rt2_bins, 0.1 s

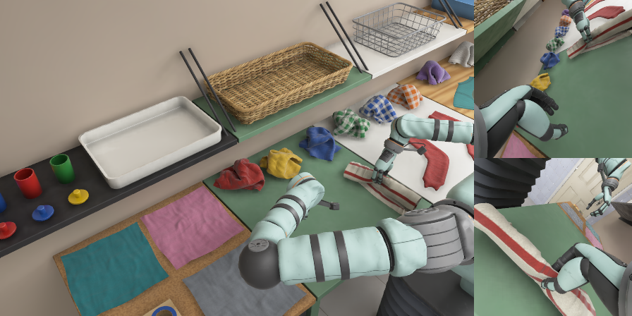R 443 -188 35, 0 1 -100, -3 100 1, 3, tips 10 26 105, 15 40 105, 4 42 105. L 440 170 131, 0 0 -100, -76 65 0, 29, tips 13 -19 104, 18 -60 105, 3 -60 106. Base. Camera -129 776 1028, 63 -43 -65, -58 -81 -4

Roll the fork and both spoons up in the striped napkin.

0 128 126 127 123 127 128 255 128 128 128 128 128 128 128 128 128 128 128 128 128 128 128 164 128 128 128 128 128 128 128 128 128 128 128 128
